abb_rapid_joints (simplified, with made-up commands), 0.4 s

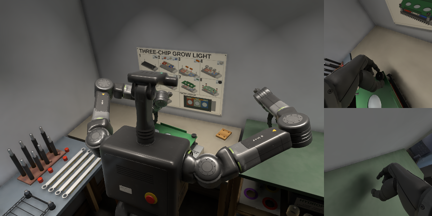R joints 126 52 -124 82 -109 80 -88, 597 -452 151, 0 0 -100, 48 -88 0, 20, tips 15 22 124, 15 72 126, 6 43 74, -10 40 66, -21 39 60. L joints 117 33 -114 105 80 -103 145, 500 220 98, 0 -1 -100, -23 -97 1, 16, tips 15 -25 125, 16 -69 126, 6 -43 74, -10 -40 66, -21 -39 59. Torso joints 189. Base. Camera -460 -323 896, 76 37 -54, 39 -92 -7
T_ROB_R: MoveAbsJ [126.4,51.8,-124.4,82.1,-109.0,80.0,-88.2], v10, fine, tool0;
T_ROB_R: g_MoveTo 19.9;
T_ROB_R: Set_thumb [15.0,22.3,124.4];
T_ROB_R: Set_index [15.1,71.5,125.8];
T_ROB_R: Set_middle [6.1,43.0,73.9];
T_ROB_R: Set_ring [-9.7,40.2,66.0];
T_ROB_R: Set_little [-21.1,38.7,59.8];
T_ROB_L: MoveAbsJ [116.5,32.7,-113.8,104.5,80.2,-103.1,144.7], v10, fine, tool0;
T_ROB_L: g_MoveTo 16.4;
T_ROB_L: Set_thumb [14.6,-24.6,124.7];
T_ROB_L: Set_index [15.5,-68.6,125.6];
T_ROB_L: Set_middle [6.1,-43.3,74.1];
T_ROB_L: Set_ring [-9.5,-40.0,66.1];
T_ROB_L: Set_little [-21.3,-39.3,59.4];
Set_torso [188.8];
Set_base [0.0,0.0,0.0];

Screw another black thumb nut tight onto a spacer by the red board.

T_ROB_R: MoveAbsJ [126.7,51.9,-124.3,82.3,-109.0,80.1,-88.2], v10, fine, tool0;
T_ROB_R: Set_thumb [14.3,22.1,124.4];
T_ROB_R: Set_index [14.9,71.0,125.8];
T_ROB_R: Set_middle [5.9,43.4,73.6];
T_ROB_R: Set_ring [-9.8,40.4,65.5];
T_ROB_R: Set_little [-20.8,38.7,59.9];
T_ROB_L: MoveAbsJ [119.4,26.9,-119.2,95.2,94.2,-104.0,158.9], v100, fine, tool0;
T_ROB_L: g_MoveTo 0.0;
T_ROB_L: Set_thumb [15.6,-31.3,123.5];
T_ROB_L: Set_index [15.7,-61.7,124.4];
T_ROB_L: Set_middle [6.1,-43.4,73.2];
T_ROB_L: Set_ring [-9.6,-40.0,65.8];
T_ROB_L: Set_little [-21.1,-39.4,59.4];
Set_base [0.1,-0.1,0.0];
